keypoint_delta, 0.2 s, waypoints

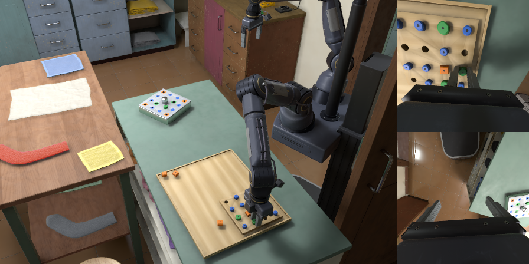R 254 848 1734, 0 100 0, -67 0 -74, 110. L 200 1115 854, 0 100 0, 45 0 -90, 20. Base. Camera 1157, 0 64 77, 100 1 0

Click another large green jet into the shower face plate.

R500500500500500500500500500 L501505499490500520506500484 B500500500
